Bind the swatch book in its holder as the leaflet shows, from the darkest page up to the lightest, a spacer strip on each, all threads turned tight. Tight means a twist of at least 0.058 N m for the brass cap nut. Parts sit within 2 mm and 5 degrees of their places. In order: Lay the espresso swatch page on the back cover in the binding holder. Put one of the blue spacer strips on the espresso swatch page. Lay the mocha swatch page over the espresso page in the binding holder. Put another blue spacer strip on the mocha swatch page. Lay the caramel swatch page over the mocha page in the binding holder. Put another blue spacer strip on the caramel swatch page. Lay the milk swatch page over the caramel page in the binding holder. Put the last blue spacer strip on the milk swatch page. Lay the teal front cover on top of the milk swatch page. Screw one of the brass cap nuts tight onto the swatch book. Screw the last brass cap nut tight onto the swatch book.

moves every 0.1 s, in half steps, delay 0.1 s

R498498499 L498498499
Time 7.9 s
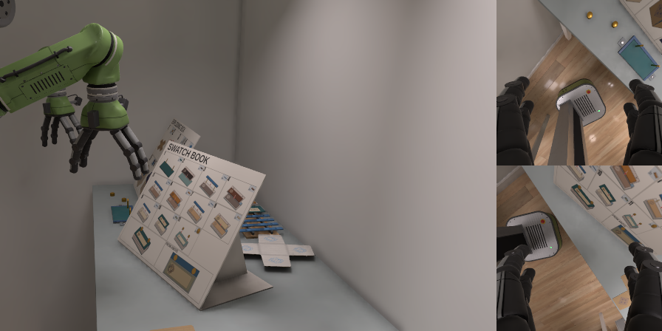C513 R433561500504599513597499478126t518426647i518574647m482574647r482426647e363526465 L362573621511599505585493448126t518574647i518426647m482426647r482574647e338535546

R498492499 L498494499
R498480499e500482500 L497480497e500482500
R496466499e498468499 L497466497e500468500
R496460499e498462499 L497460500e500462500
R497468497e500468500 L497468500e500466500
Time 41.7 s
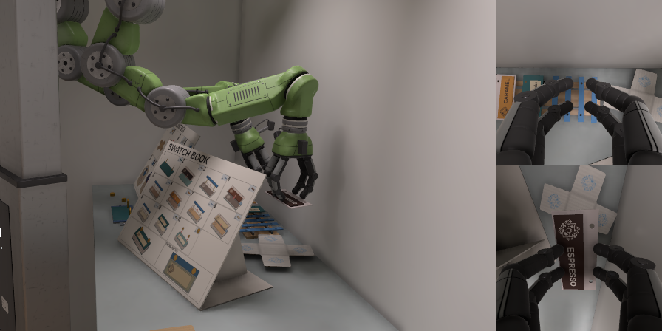C513 R534576526500600501591500541038t518473646i518526646m482527646r482471646e458530535 L520584585544589514530500405016t518516647i518484646m482484647r482516647e417525596

R497498500 L500586494
L497568500497502500500
L496536501
L496512501
hold
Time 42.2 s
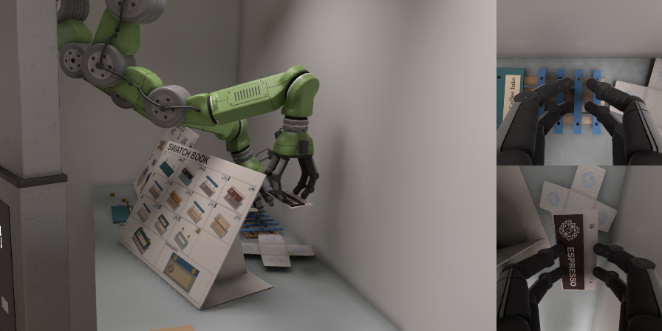C513 R534576525500600500591500541038t518473646i518526646m482527646r482471646e458530535 L521602583542590513529500404016t518516647i518484646m482484647r482516647e421527594

hold
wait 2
R496498501 L497496503
L496496504
R496496501
hold
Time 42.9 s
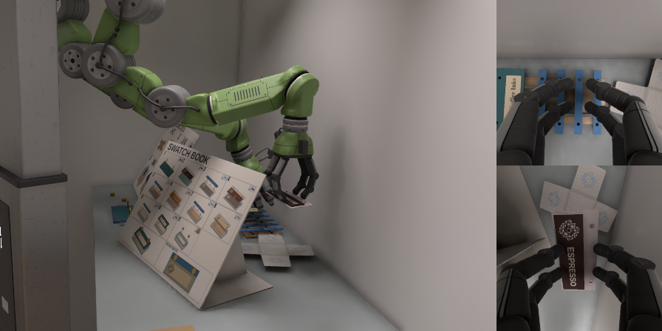C513 R534576526500600500591500541038t518473646i518526646m482527646r482471646e458530535 L520602584543590513529500404016t518516647i518484646m482484647r482516647e421527594

hold
hold
L497516500
L496536499
L496546499
L496544499
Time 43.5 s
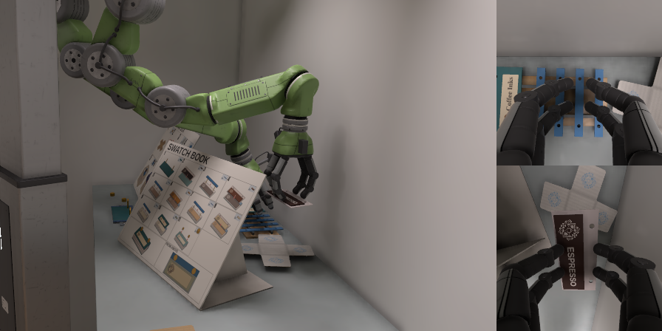C513 R533576526500600500591500541038t518473646i518526646m482527646r482471646e458529535 L520606584542590513529500404016t518516647i518484646m482484647r482516647e422527594

L496534499500500500500
L494522500
hold
L497500500
hold
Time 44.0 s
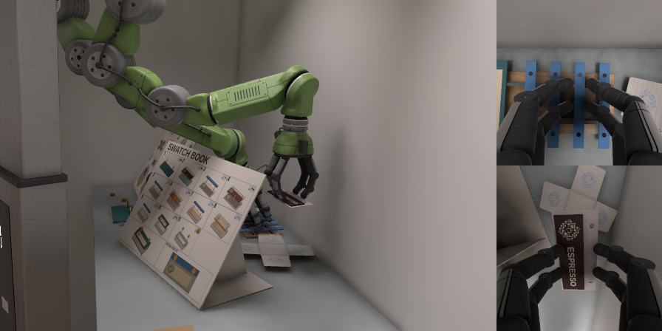C513 R534576526500600500591500541038t518473646i518526646m482527646r482471646e458529535 L520614584542590513529500404016t518516647i518484646m482484647r482516647e424527593

hold
Lt500497500i500502501m500503500r500497500
Lt500495500i500504501m500506500r500494500
Lt500495500i500505500
Lt500495500i500506500m500506500r500494500
Lt500495500i500506500m500501500r500499500
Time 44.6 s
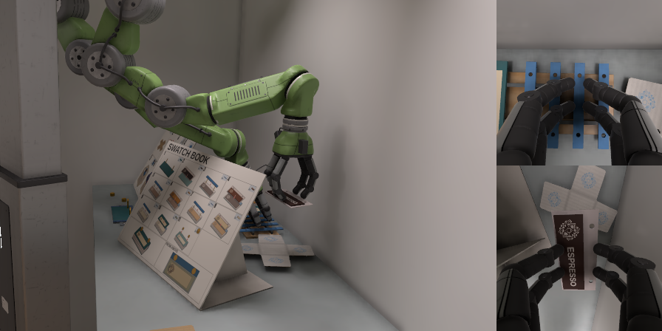C513 R534576526500600500591500541038t518473646i518526646m482527646r482471646e458529535 L520614584542590513529500404008t518512647i518487647m482487647r482513647e425527593

Lt500495500i500506500m500500499r500500499
Lt500499499i500502499m500505498r500495498
Lt500497498i500506497m500510496r500490496
Lt500496498i500507496m500512496r500488496
Lt500495498i500508496m500510496r500490496
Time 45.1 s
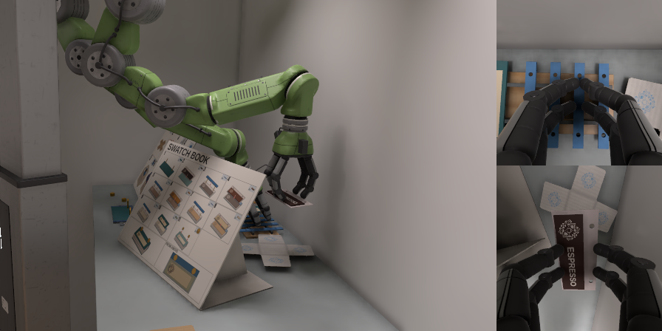C513 R533576526500600500591500541038t518473646i518526646m482527646r482471646e458529535 L520614583542590513529500404000t518507646i518493646m482490646r482510646e425527593

Lt500498499i500503498m500506498r500494498
Li500503499
L497494500
L499486501
L499466501
R496496504e504508501 L496448504
R489490523500498500500 L489424517499500501500e473510513
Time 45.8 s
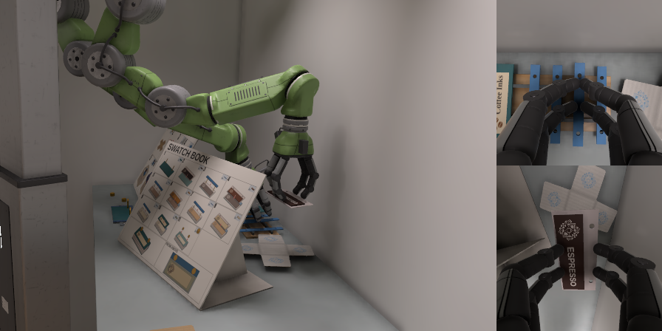C513 R534576526500600500591500541038t518473646i518526646m482527646r482471646e458530535 L520607584542590513529500404000t518507646i518494646m482490647r482509647e422527594

R484484545500496500500 L485406533
R474492572500494500500 L477406550
R467504594500494500500 L471412561500500503500
R465512602501494501500 L468418570
R465514602503494503500 L466424575
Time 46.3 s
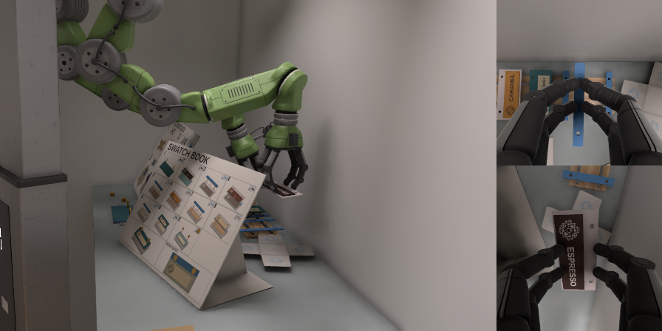C513 R528575543500600500589500545038t518473646i518526646m482527646r482471646e453530538 L515586595541590512529499404000t518507646i518494646m482490647r482510647e414529600

R465512599507494504500 L463432578
R465508599513494504500 L460436581500498503500
R463506598516494507500 L459440583
R462502600516496507500e500502511 L456442585
R459498600514498508500 L453446588501500501500
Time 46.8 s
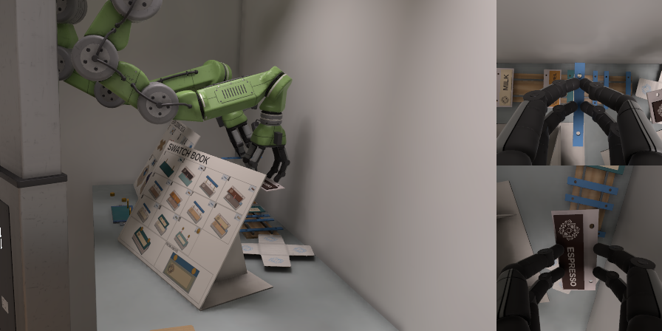C513 R519578571496600508587500550038t518473646i518526646m482527646r482471646e449529541 L505568616540591512529499404000t518507646i518494646m482490647r482509647e405529607

R459492600516498510500 L450448588
R459484597516498510500 L450450588500500503500
R459478594516498507500 L449452587
R457470592516498507500 L449452587
R456462591514500508500 L447454586
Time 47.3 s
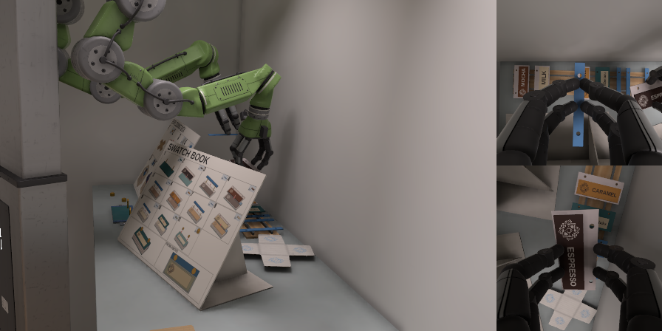C513 R508575597488597520586500552038t518473646i518526646m482527646r482471646e450527545 L492555640540591511529499404000t518507646i518494646m482490647r482509647e398526614

R456452585514502508500 L445456586
R456442580516502510500 L440456584
R456434571516502510500e506486517 L440456581
R457428564514504508500e507494518 L437456579501500499500
R460420556516506507500e507492518 L435456576
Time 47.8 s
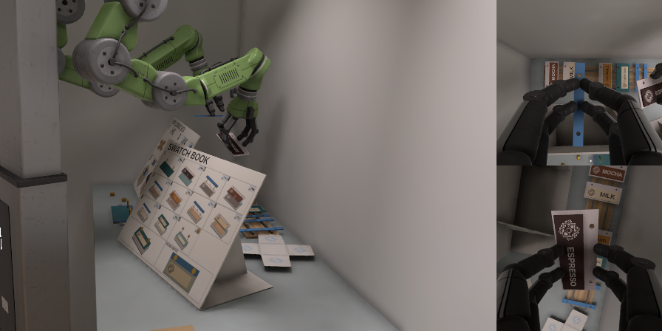C513 R496560619481593532587500550038t518473646i518526646m482527646r482471646e451522549 L477543663540591512529499404000t518507646i518494646m482490647r482509647e393522621

R460412544514506508500e507492515 L432458570501500499500
R462404533513506507500e507492515 L437462556503498497500
R464408523513508507500e507492513 L448470536
R470432510511508506500e500496503 L471482516501500499500
R477460500509508506500 L489494503
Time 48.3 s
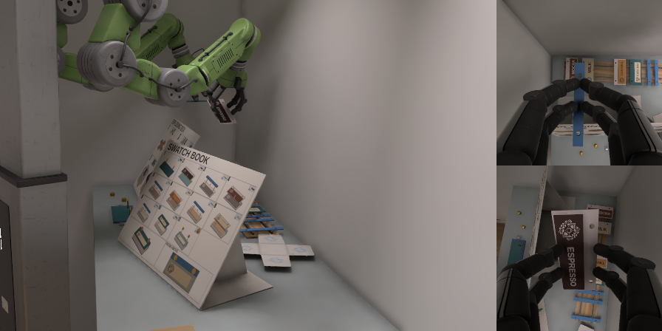C513 R485536630479587545590499544038t518473646i518526646m482527646r482471646e452520553 L461533678542590513529500404000t518507646i518494646m482490647r482509647e387519626

R487482496
hold
R499500499501500501500
hold
hold
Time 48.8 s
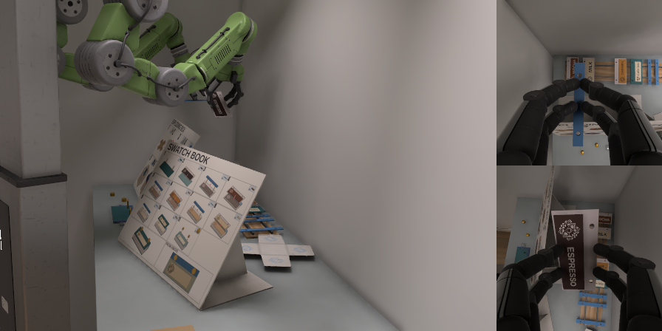C513 R484533630478585548591500541038t518473646i518526646m482527646r482471646e452520552 L461533678542590513529500404000t518507646i518494646m482490647r482509647e387519626

hold
hold
L499498496
R500500497
L499500496
hold
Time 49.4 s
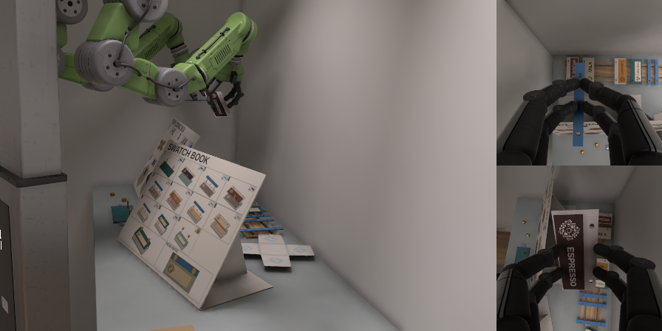C513 R484534630478585548591500541038t518473646i518526646m482527646r482471646e452520552 L461533678542590513529500404000t518507646i518494646m482490647r482509647e387519625

R497498497
hold
L499498499 B496502498
B486507493
B473514487
B461521482
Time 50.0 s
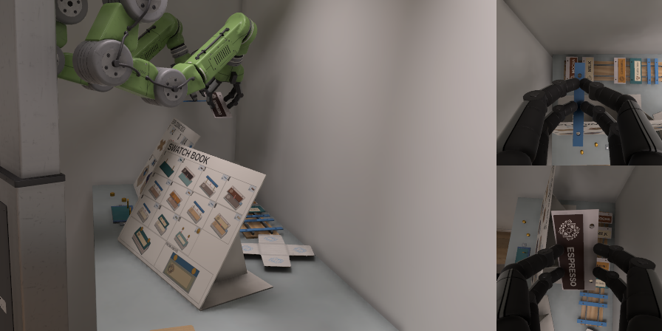C513 R483534628478585548591501541038t518473646i518526646m482527646r482471646e449520551 L461534677542590512528500404000t518507646i518494646m482490647r482509647e385519624

B454525478
R484492497500500497500 B452526477
R494498500 B457523480
B466518484
B480511490
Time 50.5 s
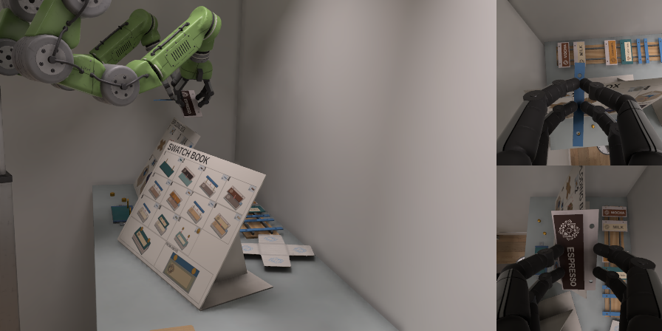C513 R459532613483585549594499534038t518473646i518526646m482527646r482471646e423520539 L441532663544589510521500402000t518507646i518494646m482490647r482509647e365519618

hold
hold
hold
hold
hold
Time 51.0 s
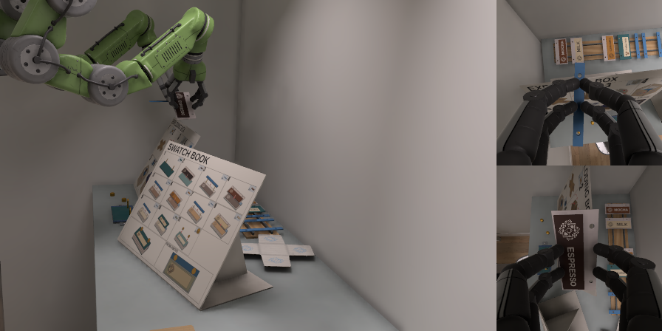C513 R459534612483585549595501532038t518473646i518526646m482527646r482471646e418520537 L442534662543590508519500402000t518507646i518494646m482490647r482509647e361519617

hold
hold
hold
hold
hold
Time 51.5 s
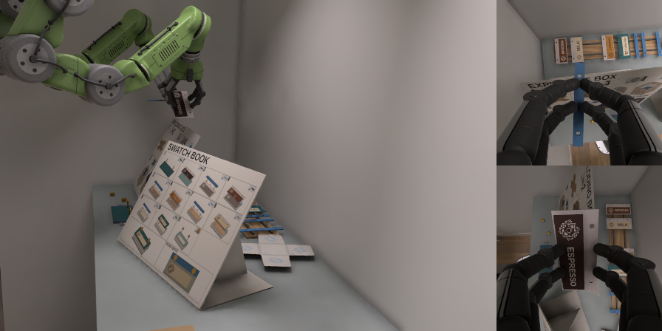C513 R456533611483585550595500532038t518473646i518526646m482527646r482471646e417520537 L439533661544590509519500402000t518507646i518494646m482490647r482509647e361519617

hold
hold
hold
hold
hold
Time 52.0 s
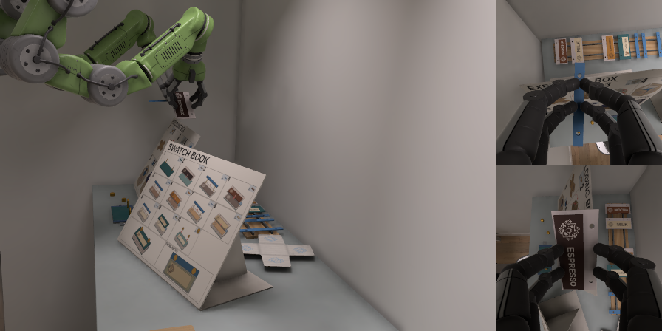C513 R457534611483585549595500532038t518473646i518526646m482527646r482471646e417520537 L440534661543590509519500402000t518507646i518494646m482490647r482509647e361519617

hold
R482518494494502498500 L503492490500508500500
R463536486488506496500 L506482482500516500500e508494503
R442550480484506495500 L511476473500522500500
R429558477481504495500 L518472468500528500500
